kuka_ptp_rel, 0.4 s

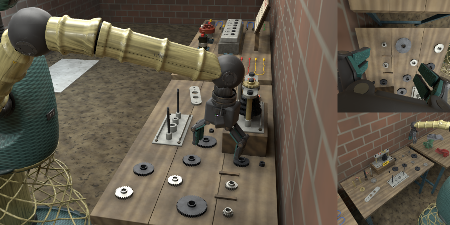R joints 134 20 24 69 -29 -76 -59, 889 -279 225, -7 4 -100, -95 29 8, 112. Torso joints 499. Base. Camera 971 -1181 784, -21 87 -44, 97 23 -3

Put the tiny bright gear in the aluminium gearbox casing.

PTP_REL {A1 -1.92, A2 -2.46, A3 -3.02, A4 -5.36, A5 2.38, A6 0.57, A7 -14.15}
GRIP(112.0)
SET_torso({t1 -0.9})
